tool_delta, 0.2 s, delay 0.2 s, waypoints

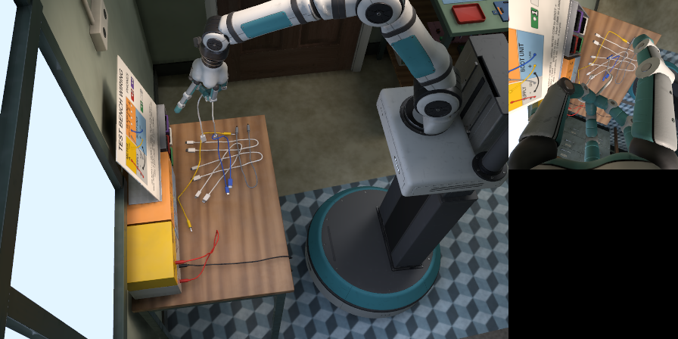R -150 1168 928, -21 98 2, 85 19 -48, 0, tips 0 -7 133, 89 -29 145, 5 4 134, -6 2 134, -100 -32 140. Base. Camera 2360, 0 87 50, 100 0 0

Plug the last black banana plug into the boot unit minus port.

R500500500500500501500t500514487i501500499m491489488r511490489l499500500 B500500500
